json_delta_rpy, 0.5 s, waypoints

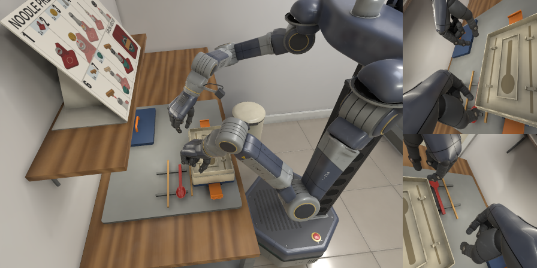R 535 -30 934, 6 -9 -99, 79 61 0, 7, tips 16 31 124, 15 63 126, 7 43 74, -10 41 65, -21 40 59. L 500 139 918, 13 11 -99, -64 77 0, 7, tips 15 -31 124, 15 -63 125, 7 -43 73, -10 -41 65, -22 -40 58. Base. Camera 502 597 1534, -3 -70 -72, -99 10 -5

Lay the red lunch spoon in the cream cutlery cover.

{"right": {"position": {"x": 46.7, "y": 19.4, "z": 9.5}, "rotation": {"roll": 16.3, "pitch": 12.0, "yaw": -26.1}, "thumb": {"thumb_x": 0.0, "thumb_y": -0.1, "thumb_z": 0.0}, "index": {"index_x": 0.2, "index_y": -0.5, "index_z": -0.2}, "middle": {"middle_x": -0.1, "middle_y": 0.4, "middle_z": -0.4}, "ring": {"ring_x": 0.0, "ring_y": 0.0, "ring_z": 0.9}, "little": {"little_x": -0.2, "little_y": -1.0, "little_z": 0.8}}, "left": {"position": {"x": 34.4, "y": -1.5, "z": 2.0}, "rotation": {"roll": -15.0, "pitch": 17.2, "yaw": 23.2}, "thumb": {"thumb_x": 0.2, "thumb_y": -0.6, "thumb_z": -0.1}, "index": {"index_x": -0.1, "index_y": -0.1, "index_z": 0.0}, "middle": {"middle_x": -1.0, "middle_y": -1.0, "middle_z": 1.7}, "ring": {"ring_x": 0.0, "ring_y": -0.1, "ring_z": 0.6}, "little": {"little_x": 0.9, "little_y": 1.0, "little_z": 1.5}}}
